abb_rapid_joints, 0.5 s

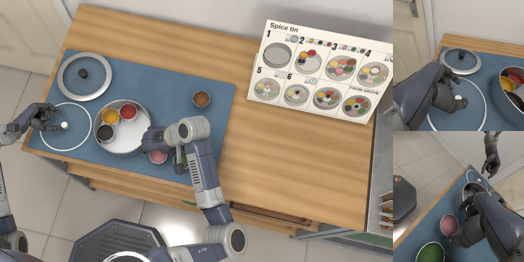R joints 48 51 -69 88 83 -91 -66, 439 -138 90, 0 0 -100, -14 99 0, 44, tips 15 6 125, 15 87 125, 6 44 74, -10 40 66, -21 39 59. L joints 65 0 -41 110 39 -70 11, 474 206 83, 23 -65 -72, -94 -34 0, 22, tips 15 -21 125, 15 -73 126, 6 -43 75, -9 -40 66, -22 -39 60. Torso joints 643. Base. Camera 164 -326 1212, 31 7 -95, 23 -97 0
T_ROB_R: MoveAbsJ [47.9,50.8,-68.9,88.0,83.4,-90.9,-66.3], vmax, fine, tool0;
T_ROB_R: g_MoveTo 44.0;
T_ROB_R: Set_thumb [15.5,6.2,124.6];
T_ROB_R: Set_index [15.1,86.9,125.3];
T_ROB_R: Set_middle [6.3,43.5,74.0];
T_ROB_R: Set_ring [-9.7,40.2,66.0];
T_ROB_R: Set_little [-21.0,38.9,59.4];
T_ROB_L: MoveAbsJ [64.9,-0.4,-40.9,109.8,39.1,-70.5,11.2], vmax, fine, tool0;
T_ROB_L: g_MoveTo 21.9;
T_ROB_L: Set_thumb [15.0,-21.1,124.9];
T_ROB_L: Set_index [15.2,-72.6,125.7];
T_ROB_L: Set_middle [6.3,-43.3,74.5];
T_ROB_L: Set_ring [-9.5,-39.9,65.5];
T_ROB_L: Set_little [-21.5,-39.1,60.1];
Set_torso [643.0];
Set_base [0.0,0.0,0.0];

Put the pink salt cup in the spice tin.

T_ROB_R: MoveAbsJ [48.6,47.3,-71.1,85.2,80.3,-88.5,-70.4], vmax, fine, tool0;
T_ROB_R: g_MoveTo 28.3;
T_ROB_R: Set_thumb [15.5,17.2,124.6];
T_ROB_R: Set_index [15.1,75.1,125.3];
T_ROB_R: Set_ring [-9.8,40.3,65.8];
T_ROB_R: Set_little [-20.6,38.9,59.3];
T_ROB_L: g_MoveTo 21.1;
T_ROB_L: Set_thumb [15.2,-21.1,124.9];
T_ROB_L: Set_index [15.0,-71.8,124.9];
T_ROB_L: Set_middle [6.1,-43.4,74.5];
T_ROB_L: Set_ring [-9.6,-40.7,66.0];
T_ROB_L: Set_little [-20.8,-39.4,59.7];
